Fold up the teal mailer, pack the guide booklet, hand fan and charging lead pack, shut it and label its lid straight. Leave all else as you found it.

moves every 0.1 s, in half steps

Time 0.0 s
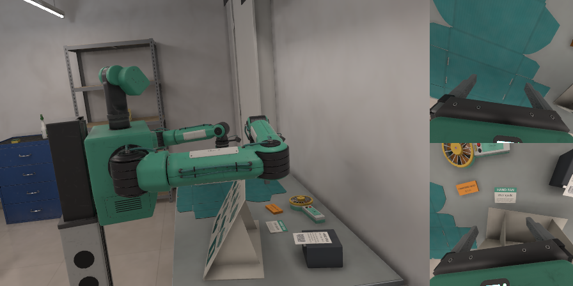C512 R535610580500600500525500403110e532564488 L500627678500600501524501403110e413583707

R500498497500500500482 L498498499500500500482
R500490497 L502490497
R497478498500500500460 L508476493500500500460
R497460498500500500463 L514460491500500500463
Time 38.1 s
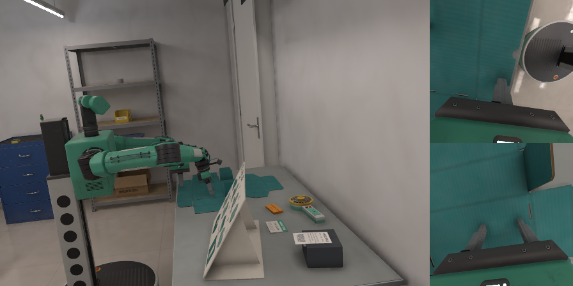C512 R481659690522598501507500400070e443581604 L437656721501600500400501493000e409612808

L455510496
L460510497
L476506499
hold
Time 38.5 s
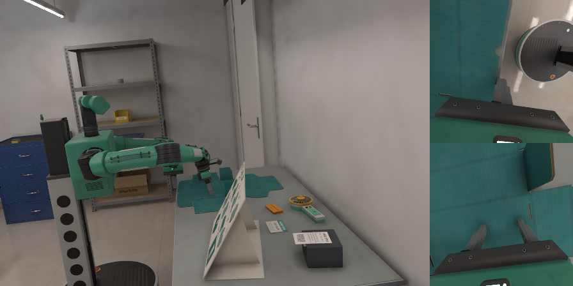C512 R481659690522598501507499400070e443581604 L429658720500600500400500493000e408614810

hold
hold
L500502500
L500504500
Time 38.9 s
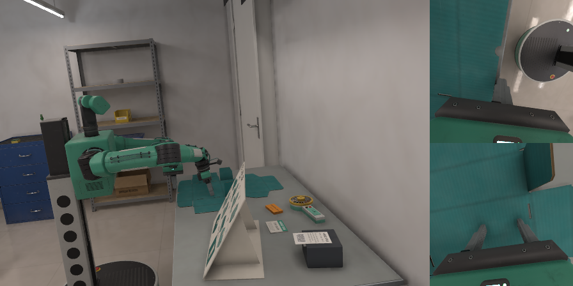C512 R481659690522598501507499400070e443580604 L429658720500600500400500493000e408614809

L500506500
L502508501
L502508501
L502506501
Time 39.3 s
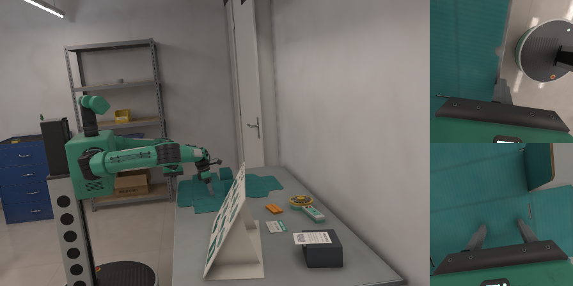C512 R481659690521598501507499400070e443580604 L429659721500600500400500493000e408615810

L500506500
L500508500
L500508500
L500506500
L500500500
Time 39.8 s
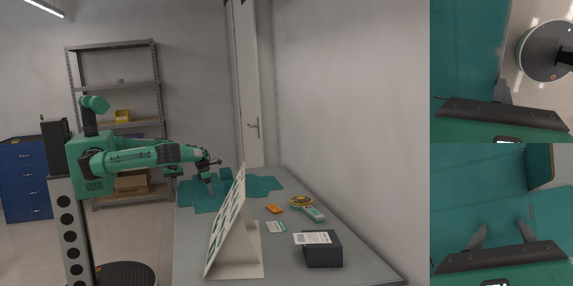C512 R481659690522598501507499400070e443581604 L429660721500600500400500493000e408615810

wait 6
L502500501
L503500500
L506500499
L507500500
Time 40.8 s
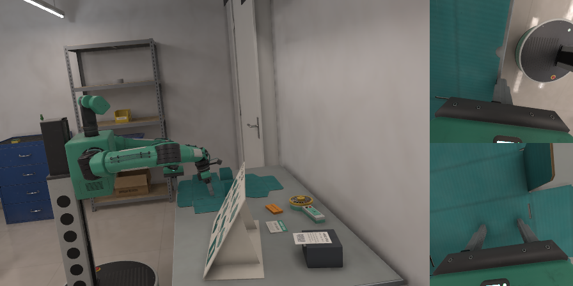C512 R481659690522598501507500400070e443581604 L430660720500600500400500493000e408615809

L507500500
L507500500
L507500500
L500500500
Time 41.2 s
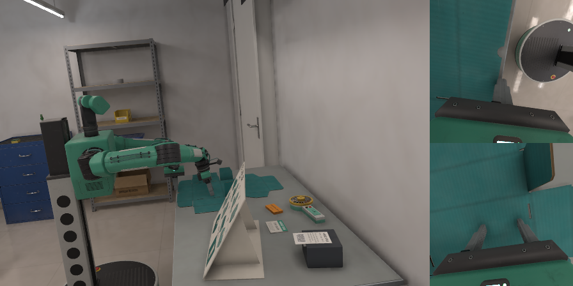C512 R481659690522598501507499400070e443581604 L430660721499600500400499493000e408615809

hold
hold
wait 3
L506500502
L509498502501502498500
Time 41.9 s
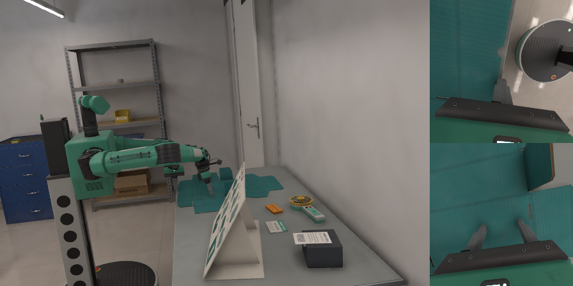C512 R481659690522598501507500400070e443581604 L430660721500600500400500493000e408615809

L512490501
L513480502
L520462503
L528444503
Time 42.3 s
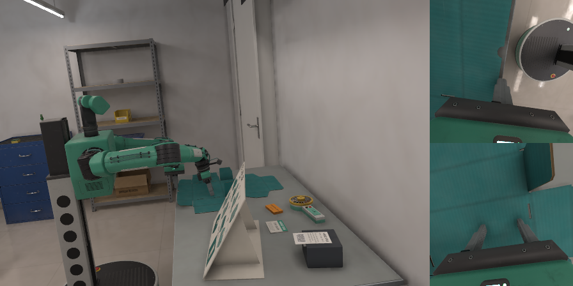C512 R481659690522598501507500400070e443581605 L431658721499600500400499494000e409613809

L535438504
L542442504
L552452504
L561464506e510456493
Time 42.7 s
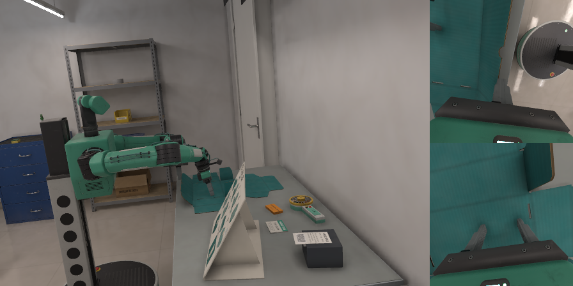C512 R481659690522598501507500400070e443581605 L437646721499600500400499494000e411606807

L568482506e511448488
L574498505e510468487
L574510505500500500500e509488484
L569514504e510502480
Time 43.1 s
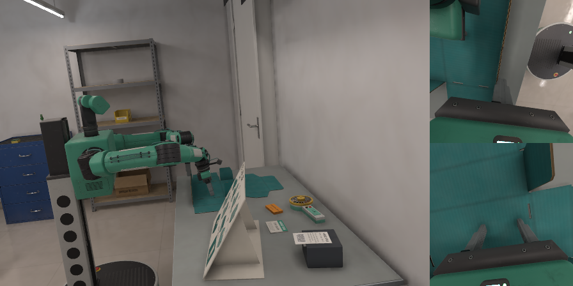C512 R481659690522598501507499400070e443581605 L452642722499600500400499494000e413599804

L564522505e509506482
L558532503
L543534502
L529530502
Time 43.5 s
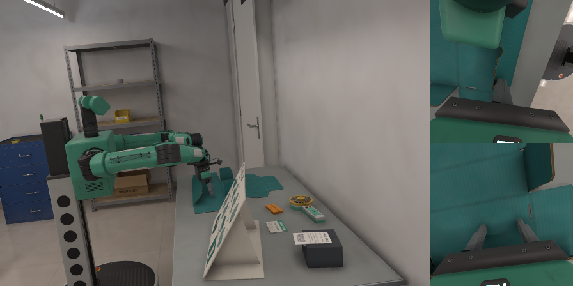C512 R481659690521598501507499400070e443581604 L464647723499600501400499493000e415601801

L519524502
L517526500
L517530500
R496536499 L517532500
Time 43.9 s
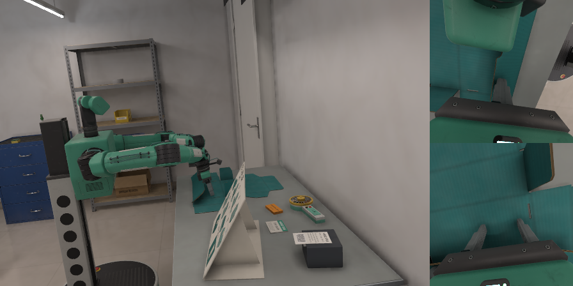C512 R481659690522598501507499400070e443581605 L466650723499600501400499494000e415602799

L517536500
L517540500
L514536501
R496538499
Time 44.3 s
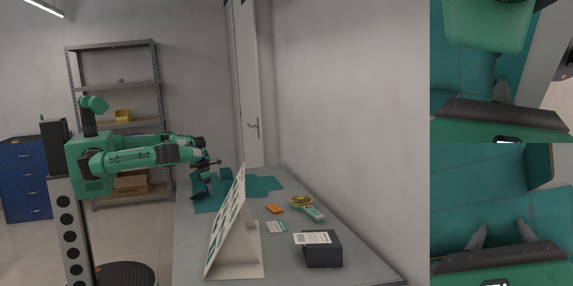C512 R481659690522597501507499400070e443581605 L467651724499600501400500494000e415603799

L512530501
hold
hold
hold
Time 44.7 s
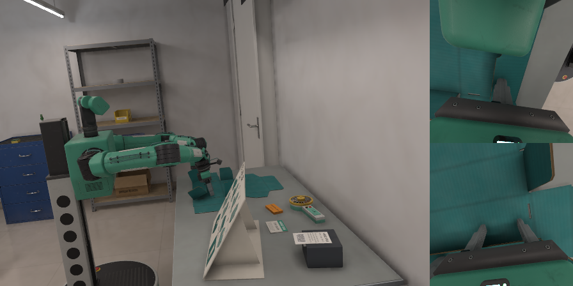C512 R481659690522598501507500400070e443581605 L468653724499600501400499494000e415604798

R496536499
hold
hold
hold
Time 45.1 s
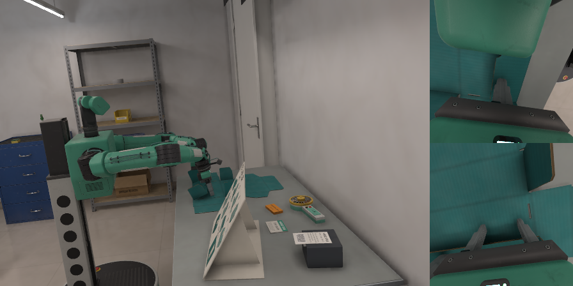C512 R481659690522598501507499400070e443581605 L468654724500600501400500494000e415605799

hold
L502490504
L503464512
L509432524501494498500
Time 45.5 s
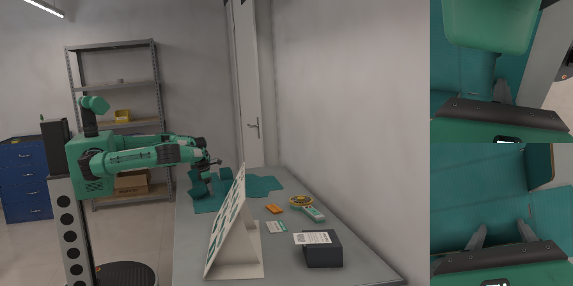C512 R481659690522598501506500400070e443581605 L467651724499600500400499494000e415603799

L519412534500486497510
L529426532501472498507
L535456526500458500500e504472495
L542478521500450500500e507482488
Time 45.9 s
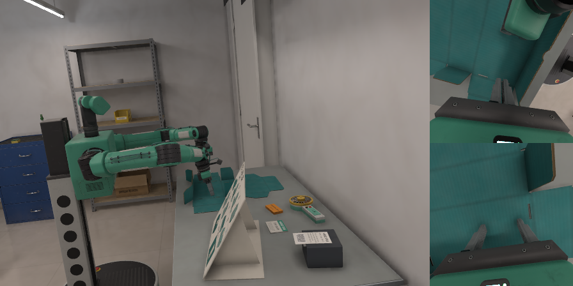C512 R481659690522598501506500400070e443581605 L473636730500600500403500475004e415596801

L543490520500448500508e507486488
L544498518500448500500e509492484
L544496518500448500508e509496482
L542496517500448500500
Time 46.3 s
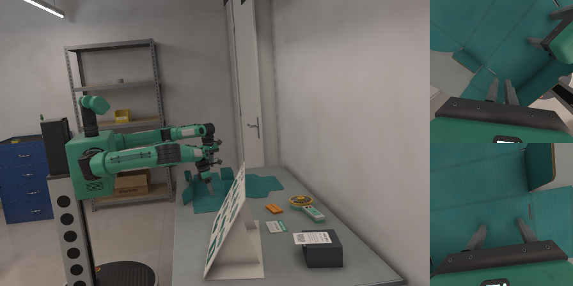C512 R481659690522598501506500400070e443581605 L482635735500600500420500440015e416593798

L541498518500448500504
L541498518500448500500
R494534498 L542496517501450498504
L542496517503450500500
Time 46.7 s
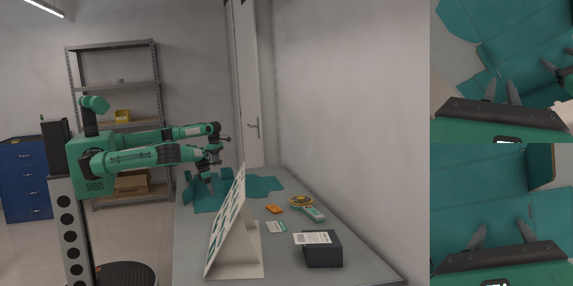C512 R481659690522598501506500400070e443581605 L491634738500600500448500415023e418593793

L542496517502448501503
L542498517500448500500
L541502518500448500503
L540514517500452500500e507496468
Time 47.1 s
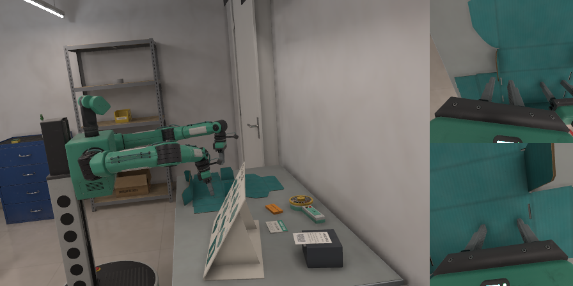C512 R481659690522598501506500400070e443581605 L499633742499600500479500402029e420592787

L536528515501456498500
L524548508501470498500
L512564501500486500500
L504558501
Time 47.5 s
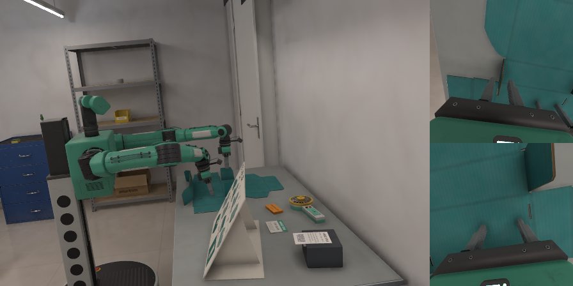C512 R481659690522598501506500400070e443581605 L505642744499600500507500400029e421595782

L500542500
L498522499
hold
hold
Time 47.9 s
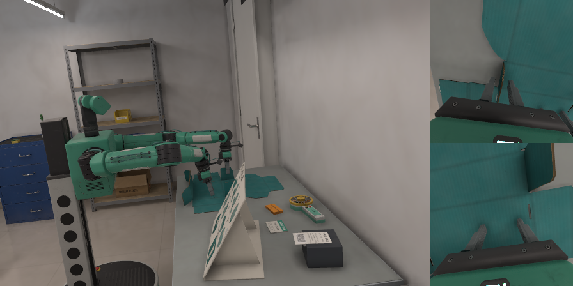C512 R481659690522598501506500400070e443580605 L505648744499600500507500400029e421598782

hold
L499500502500500500496
hold
L500500500500500500496
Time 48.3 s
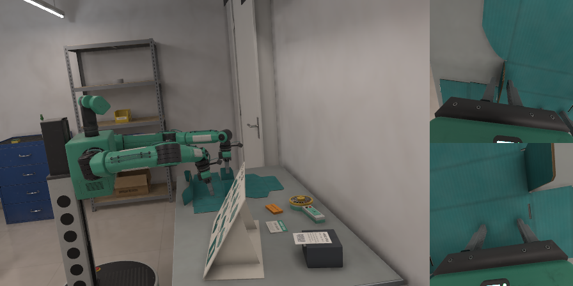C512 R481659690522598501506500400070e443581605 L505648744499600500507500400021e421598782

hold
L500500500500500500496
hold
L500500500500500500496
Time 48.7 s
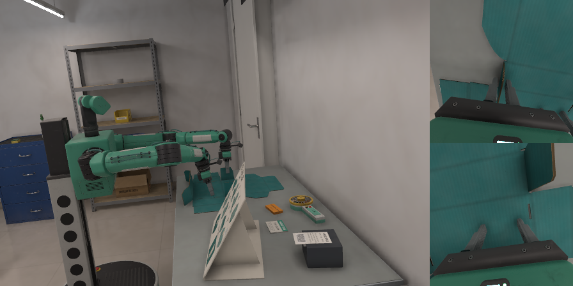C512 R481659690522598501506500400070e443581605 L505648744499600500507500400013e421598782

hold
L500502500500500500496
hold
L499500502500500500497
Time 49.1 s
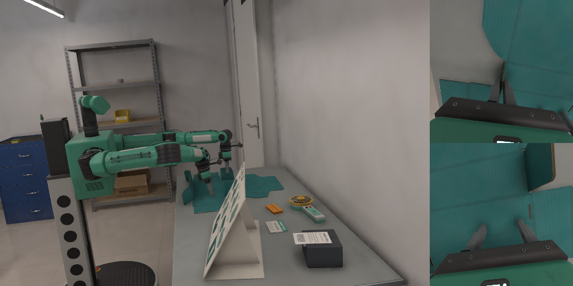C512 R481659690522598501506500400070e443581605 L505648744499600500507500400003e421599782

hold
L500500500500500500497
hold
L493494500499500494500
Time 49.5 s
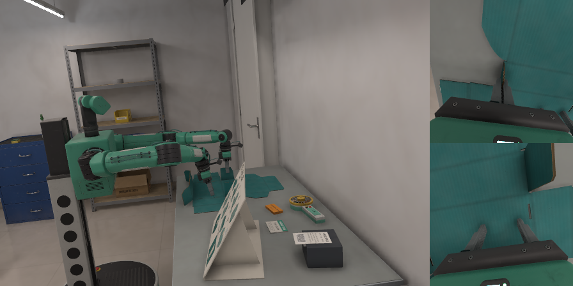C512 R481659690522598501506500400070e443581605 L505648744500600500506500400002e421599782

L480484497500498483505
L465476496502498477500e475496576
L456474495501500478505e473494572
L455478494500500477500e471498568
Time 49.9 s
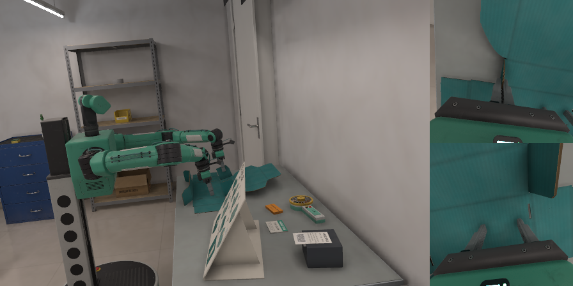C512 R481659691521598501508500400070e443580604 L499645744518598503507501400002e417598797

L452482491500500477500e470504563
L452488491500502477500e470506557
L450494490500502477500e472506551
L453500490500502477500
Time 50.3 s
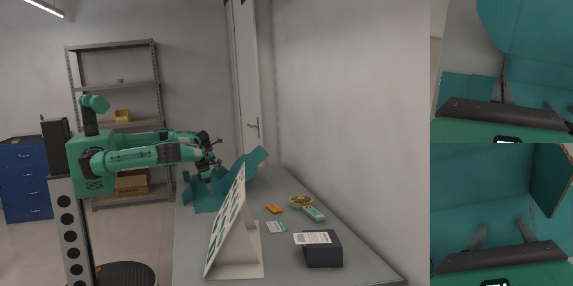C512 R481659691521598501509500400070e443580604 L490644744538592505508502400002e410599810

R499536494 L453508490498502479505
L454516491498502479500
R499534494 L456522489500504477500
L460530490499504482500
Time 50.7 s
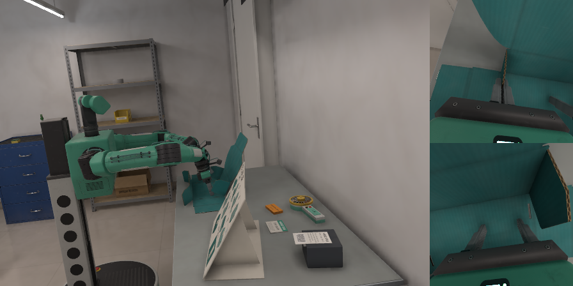C512 R481659691521598501509500400070e443580604 L482647743555584505508501400003e405603818

L462538491499502492500
L470536490498502499500
L483524492
hold
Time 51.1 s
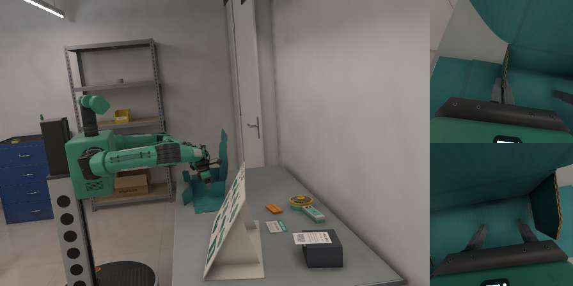C512 R481659691521598501509500400070e443581604 L478651742558581505508501400003e402606820

hold
hold
L495508496498502509500
L494508498498500513500
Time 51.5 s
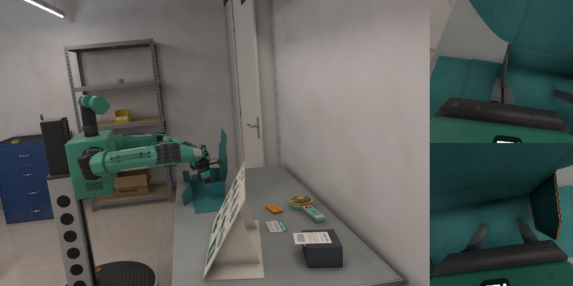C512 R481659691521598501509500400070e443581604 L478652743556583505508501400003e402606820

L496508499498500513500
hold
hold
L497508498500500503490
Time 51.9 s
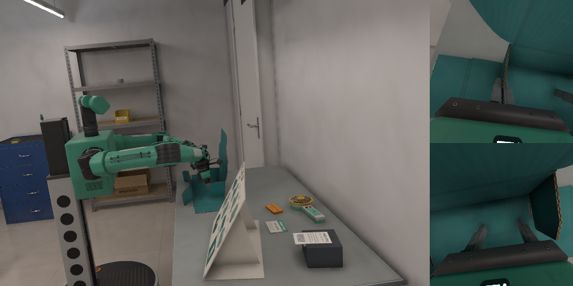C512 R481659691521598501509500400070e443581605 L477652743554584505508501400002e402606820

L497510498
L497512498
L498512499498500499500
L500510500498500496500
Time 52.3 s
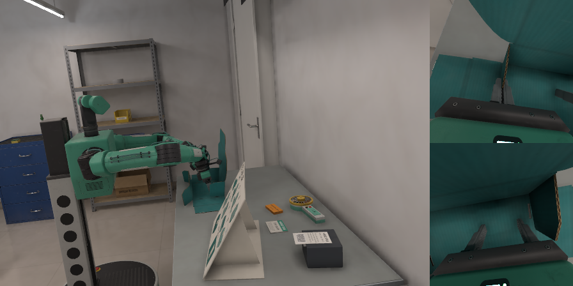C512 R481659691521598501509500400070e443581605 L477652743556583505508501400002e402607820

L500510500
L500510500499500502500
L501512498
hold
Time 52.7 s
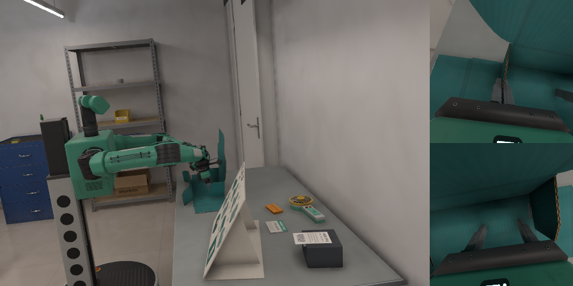C512 R481659691521598501509500400070e443581605 L477652743557582505508501400002e402607821

L503514500
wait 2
R496494495501504506486
R490482490500504513460
R486444489500504517461 L502514501
